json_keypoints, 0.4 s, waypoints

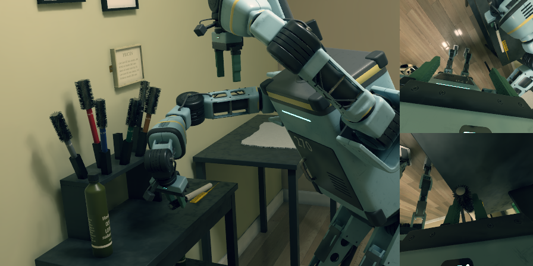R 502 -181 73, -33 -39 -86, 67 -73 7, 27. L 365 -20 493, 0 0 -100, 0 -100 0, 110. Camera 890 1307 695, -30 -92 -25, -94 32 -7
{"right": {"points": [541.5, -133.7, 176.5, 486.0, -163.6, 71.7, 517.5, -197.9, 75.2]}, "left": {"points": [365.1, -20.1, 612.9, 365.1, -85.3, 493.0, 365.1, 44.7, 492.8]}}

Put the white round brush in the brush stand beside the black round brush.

{"right": {"points": [511.5, -164.5, 298.8, 501.8, -201.7, 184.6, 511.0, -218.3, 191.0]}, "left": {"points": [365.1, -20.3, 612.6, 365.3, -85.4, 492.7, 365.2, 44.6, 492.6]}}
